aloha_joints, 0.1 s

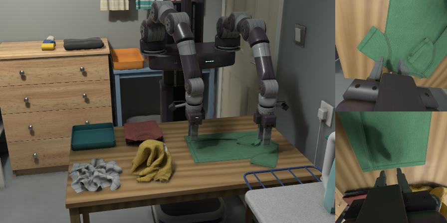R joints -13 50 38 64 1 32 -78, 478 -88 71, -7 0 -100, 100 0 -7, 32. L joints 0 73 7 62 0 40 -90, 568 190 71, -2 0 -100, -100 0 2, 42. Torso joints 818. Base. Camera 1917 -449 792, -91 16 -38, 18 98 -1
[0.000, 1.267, 0.115, 1.082, -0.005, 0.698, -1.566, 0.45, -0.231, 0.872, 0.657, 1.112, 0.026, 0.566, -1.364, 0.34, 0.818, 0.000, 0.000, 0.000]

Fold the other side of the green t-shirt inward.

[-0.003, 1.270, 0.102, 1.063, -0.005, 0.712, -1.564, 0.45, -0.230, 0.837, 0.671, 1.132, 0.003, 0.518, -1.336, 0.34, 0.818, 0.000, 0.000, 0.000]
